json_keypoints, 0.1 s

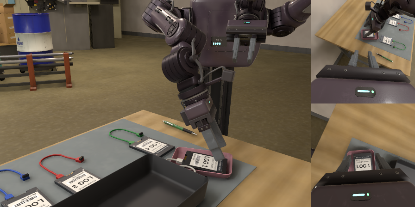R 744 -116 905, 22 44 -87, 97 -23 13, 75. L 516 -28 1071, 69 -22 -69, -31 -95 -2, 29. Camera 1346 -236 1222, -94 -4 -33, -4 100 0
{"right": {"points": [717.3, -169.4, 1009.5, 698.2, -105.8, 898.9, 789.7, -127.1, 911.4]}, "left": {"points": [433.7, -2.3, 1154.2, 508.7, -51.4, 1070.8, 524.0, -5.0, 1071.5]}}

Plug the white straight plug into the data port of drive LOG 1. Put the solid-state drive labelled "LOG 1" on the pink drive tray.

{"right": {"points": [712.2, -179.0, 1042.6, 693.0, -115.4, 932.0, 784.5, -136.7, 944.6]}}
